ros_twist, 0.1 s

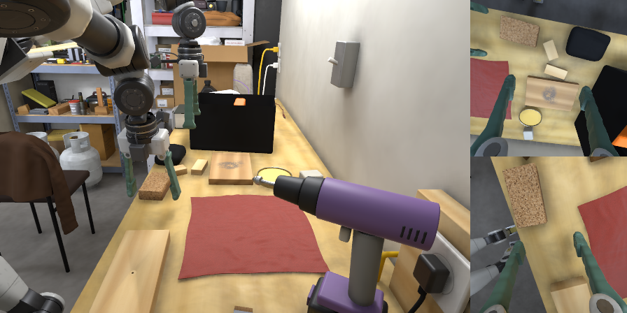R 482 89 945, 2 17 -99, 99 -11 0, 95. L 556 292 1071, 0 0 -100, 0 100 0, 124. Camera 662 -543 1309, 2 92 -39, 100 -2 2

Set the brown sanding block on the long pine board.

right_twist: {linear: {x: 0.000, y: 0.000, z: 0.000}, angular: {x: 0.00, y: 0.00, z: 0.00}}
right_gripper: {position: 0.095}
left_twist: {linear: {x: 0.000, y: 0.000, z: 0.000}, angular: {x: 0.00, y: 0.00, z: 0.00}}
left_gripper: {position: 0.124}
